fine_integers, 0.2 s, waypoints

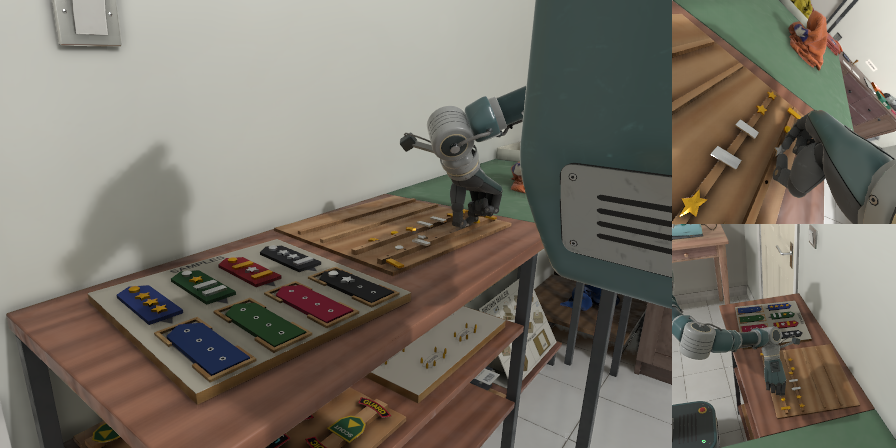R 480 -428 867, -1 0 -100, 4 -100 0, 2, tips 18 33 107, 18 56 108, 7 44 71, -10 40 63, -21 39 57. Base. Camera -37 399 1175, 70 -65 -30, -68 -73 -1
48000,-42791,86671,31395,627,-86,183,1760,3315,10697,1849,5624,10818,675,4373,7067,-1023,4041,6292,-2094,3935,5694,0,0,0

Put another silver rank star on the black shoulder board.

47904,-42344,87685,31392,554,-79,49,1818,3755,10432,1955,5130,10511,671,4370,6937,-1030,4051,6142,-2037,4034,5469,1,9,9
